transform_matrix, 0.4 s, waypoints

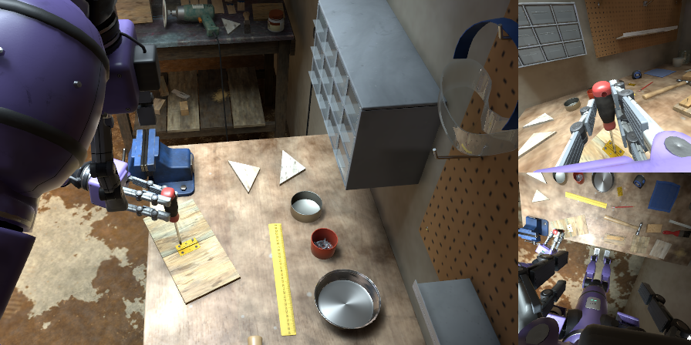R 413 5 624, 0 0 -100, 0 -100 0, 128. L 398 317 187, 92 -37 -15, -36 -93 4, 31. Camera 526 -418 1042, 8 68 -73, 99 -11 0
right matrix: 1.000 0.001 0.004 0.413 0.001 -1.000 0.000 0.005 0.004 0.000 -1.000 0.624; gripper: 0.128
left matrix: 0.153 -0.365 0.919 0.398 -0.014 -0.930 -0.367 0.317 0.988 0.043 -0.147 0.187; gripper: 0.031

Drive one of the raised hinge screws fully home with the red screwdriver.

right matrix: 1.000 0.001 0.003 0.413 0.001 -1.000 0.000 0.005 0.003 0.000 -1.000 0.623
left matrix: 0.157 0.162 0.974 0.396 0.067 -0.986 0.153 0.312 0.985 0.042 -0.166 0.181; gripper: 0.000
